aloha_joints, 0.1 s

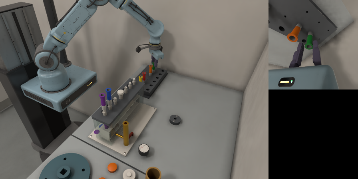R joints -44 40 -6 90 -10 58 -30, 495 360 916, 0 0 -100, -76 65 0, 27. Torso joints 491. Camera 857 -538 1464, -38 69 -62, 88 48 0
[-0.760, 0.706, -0.107, 1.567, -0.183, 1.020, -0.519, 0.37, 0.491]

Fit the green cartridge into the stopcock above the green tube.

[-0.760, 0.706, -0.107, 1.569, -0.183, 1.018, -0.519, 0.25, 0.491]
